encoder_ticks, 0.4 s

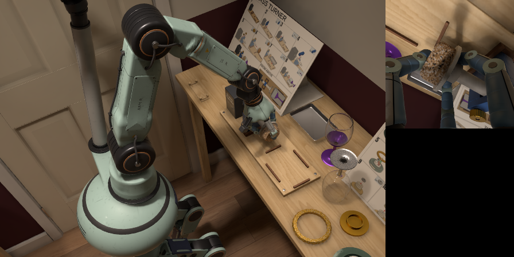R joints 2 4 128 -19 24 -75, 398 -50 83, 25 -14 -96, 3 99 -14, 35, tips 0 -37 146, 19 5 145, -19 5 144. Torso joints 178. Base. Camera -72 -762 1101, 19 63 -75, 90 -42 -13
2069,2094,3500,1832,2317,1196,35,0,-37,146,19,5,145,-19,5,144,178,0,0,2048

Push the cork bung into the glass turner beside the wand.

2086,2090,3501,1863,2314,1152,19,0,-7,134,-10,-6,125,8,-5,127,178,0,1,2049
